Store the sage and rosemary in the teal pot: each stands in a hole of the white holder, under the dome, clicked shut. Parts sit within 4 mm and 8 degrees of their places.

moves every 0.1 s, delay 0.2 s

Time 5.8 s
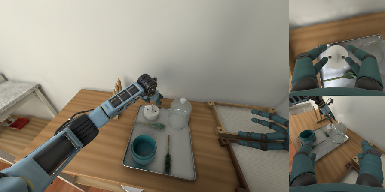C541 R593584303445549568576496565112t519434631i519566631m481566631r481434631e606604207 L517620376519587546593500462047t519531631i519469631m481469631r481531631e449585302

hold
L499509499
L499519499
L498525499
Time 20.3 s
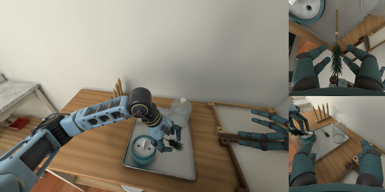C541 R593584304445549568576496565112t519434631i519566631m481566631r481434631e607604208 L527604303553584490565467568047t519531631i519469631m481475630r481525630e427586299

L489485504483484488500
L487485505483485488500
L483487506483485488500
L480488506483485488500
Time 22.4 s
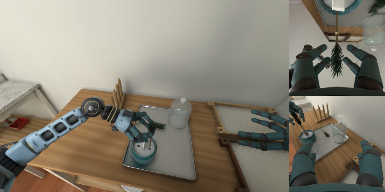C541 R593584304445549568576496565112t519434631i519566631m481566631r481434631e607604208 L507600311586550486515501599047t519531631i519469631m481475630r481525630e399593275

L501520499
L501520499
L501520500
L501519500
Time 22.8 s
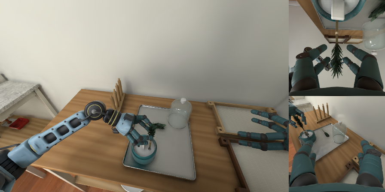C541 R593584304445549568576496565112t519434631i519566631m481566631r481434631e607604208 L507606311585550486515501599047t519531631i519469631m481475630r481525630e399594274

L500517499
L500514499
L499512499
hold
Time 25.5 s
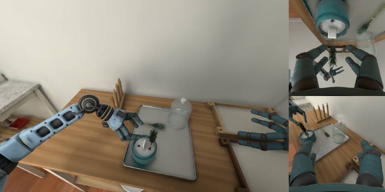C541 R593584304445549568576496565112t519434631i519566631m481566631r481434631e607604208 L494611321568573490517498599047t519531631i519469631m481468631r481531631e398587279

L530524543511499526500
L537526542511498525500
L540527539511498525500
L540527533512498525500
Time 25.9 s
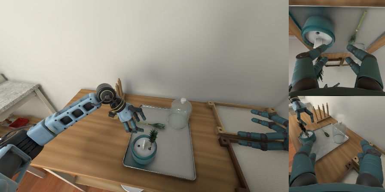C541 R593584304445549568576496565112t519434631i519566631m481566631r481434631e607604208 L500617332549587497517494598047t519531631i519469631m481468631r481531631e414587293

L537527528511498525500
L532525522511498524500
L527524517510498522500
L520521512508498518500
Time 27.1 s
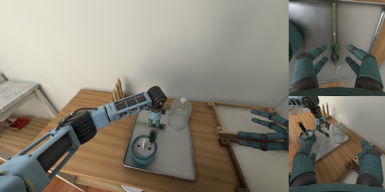C541 R593584303445549568576496565112t519434631i519566631m481566631r481434631e606604207 L518634348503599517519483597047t519531631i519469631m481468631r481531631e448582303

L499506499
L498513499
L498519499
L498522499
L498522499
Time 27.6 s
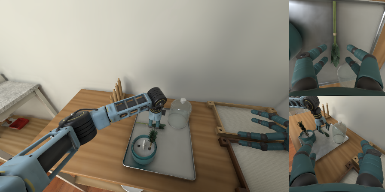C541 R593584303445549568576496565112t519434631i519566631m481566631r481434631e607604207 L518637348503599517519483597047t519531631i519469631m481468631r481531631e448583303

L498518499
L498512499
hold
hold
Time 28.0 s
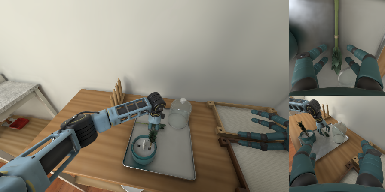C541 R593584303445549568576496565112t519434631i519566631m481566631r481434631e606604207 L518643348503599517519483597047t519531631i519469631m481468631r481531631e449585302

hold
L499500499
hold
Lm500505500r500494500
Lm500503501r500497501
Lm500507499r500493499
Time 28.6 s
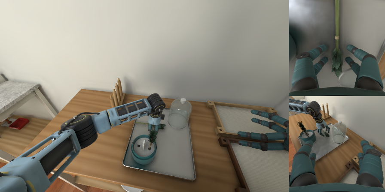C541 R593584303445549568576496565112t519434631i519566631m481566631r481434631e607604207 L518644348503599517519483597047t519531631i519469631m481469631r481531631e449586301

Lm500507499r500493499
Lm500507499r500493499
Lm500507498r500493498
Lm500507498r500493498
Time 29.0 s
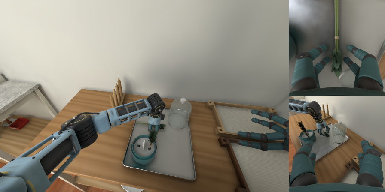C541 R593584303445549568576496565112t519434631i519566631m481566631r481434631e607604207 L518644348503599517519483597047t519531631i519469631m481475631r481525631e449586301

hold
Lm500506499
hold
hold
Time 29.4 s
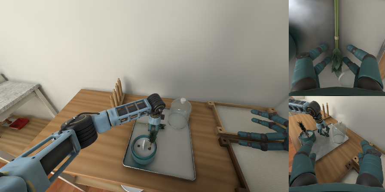C541 R593584303445549568576496565112t519434631i519566631m481566631r481434631e607604207 L518644348503599517519483597047t519531631i519469631m481476631r481524631e449586301

L498491498500500498500
L497483497500500495500
L494477495499499489500
L491475492497498484500
L487473489496498480500
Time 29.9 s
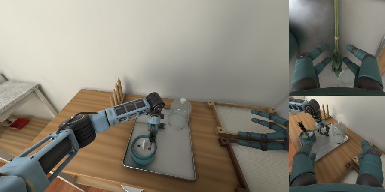C541 R593584303445549568576496565112t519434631i519566631m481566631r481434631e606604207 L517640347509598516518482597047t519531631i519469631m481476631r481524631e445585302

L485472487496498477500
L482470484496498476500
L481469482496497475500
L479467479495497475500
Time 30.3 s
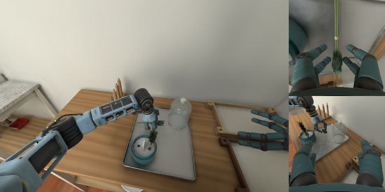C541 R593584303444549567576496565112t519434631i519566631m481566631r481434631e607604207 L513631343532594513511483598047t519531631i519469631m481476631r481524631e431588299

L477466477495498474500
L475464475496498474500e449506468
L474462473496498474500
L474461470497498474500
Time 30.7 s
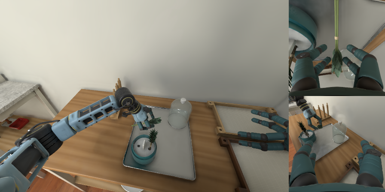C541 R593584303444549567576496565112t519434631i519566631m481566631r481434631e607604207 L508622337553584510505485599047t519531631i519469631m481476631r481524631e415590292

L474462469497498474500
L476465469497499474500
L479468471497499474500
L483473473497499474500
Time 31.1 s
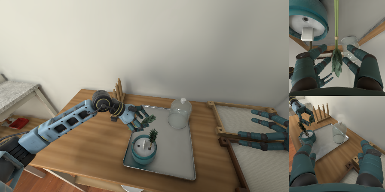C541 R593584304444549567576496565112t519434631i519566631m481566631r481434631e607604208 L501610328574567509498488599047t519531631i519469631m481476631r481524631e399589279

L487478475498498474500
L490483478498498474500
L492488481498498474500
L494493483498498474500
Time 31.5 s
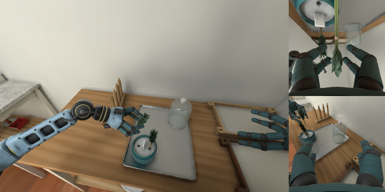C541 R593584304444549567576496565112t519434631i519566631m481566631r481434631e607604208 L496601319590542509494492600047t519531631i519469631m481476631r481524631e389585267

L496498486498497475500
L498503488498497476500
L499507491498497478500
L500511493498498482500
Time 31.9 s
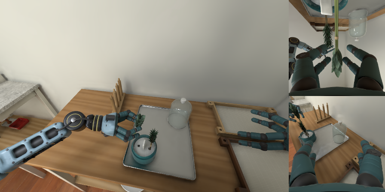C541 R593584304445549567576496565112t519434631i519566631m481566631r481434631e607604208 L496599315598520510491496600047t519531631i519469631m481476631r481524631e388590256

L500513494499498487500
L500511496499499492500
hold
hold
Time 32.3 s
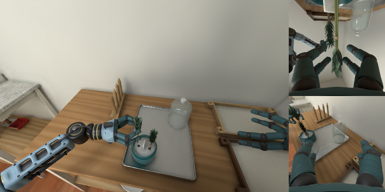C541 R593584304445549567576496565112t519434631i519566631m481566631r481434631e607604208 L496603314599503512489500599047t519531631i519469631m481476631r481524631e393599248

hold
hold
L500504499
L501509499
L501514499
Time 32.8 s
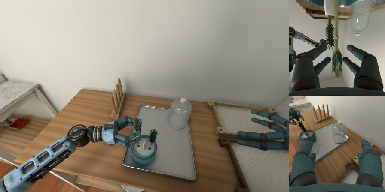C541 R593584304445549568576496565112t519434631i519566631m481566631r481434631e607604208 L496603313599502512488500599047t519531631i519469631m481476631r481524631e393600247

L501517499
L501518499
L501519500
L501520500500500501500
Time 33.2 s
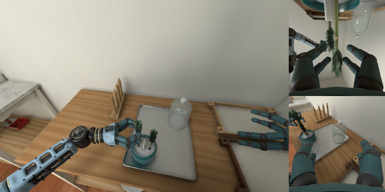C541 R593584304445549567576496565112t519434631i519566631m481566631r481434631e607604208 L496608314599502511489500599047t519531631i519469631m481476631r481524631e395602246

L501520500
L501519499
L500517499
L500514499
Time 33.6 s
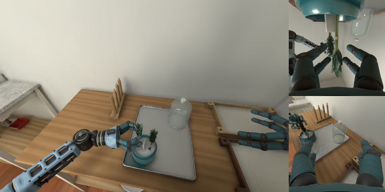C541 R593584304445549568576496565112t519434631i519566631m481566631r481434631e607604208 L496614314599503511489500599047t519531631i519469631m481476631r481524631e398604246

L500512499
hold
hold
hold
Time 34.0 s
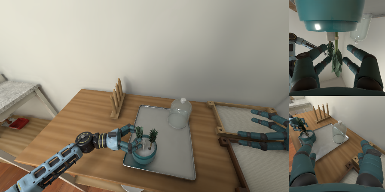C541 R593584304445549568576496565112t519434631i519566631m481566631r481434631e607604208 L497618314599503511489500599047t519531631i519469631m481476631r481524631e399606245

L499501499
hold
hold
Lm500495500r500505500
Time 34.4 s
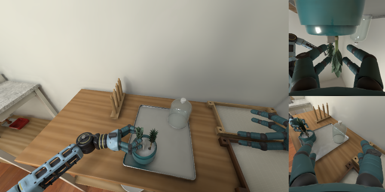C541 R593584304445549568576496565112t519434631i519566631m481566631r481434631e607604208 L497619314599503511489500599047t519531631i519469631m481477631r481523631e399606245

hold
Lm500495500r500506500
Lm500494500r500506500
Lm500496500
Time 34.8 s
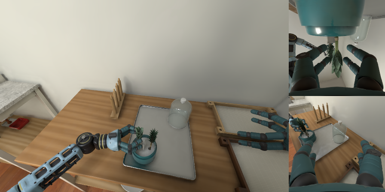C541 R593584304445549568576496565112t519434631i519566631m481566631r481434631e607604208 L497619314599503511489500599047t519531631i519469631m481473631r481527631e399606245

Lr500502500
hold
hold
hold
R495498507499499499500t500506500i500494500m500494500r500506500 L491498498
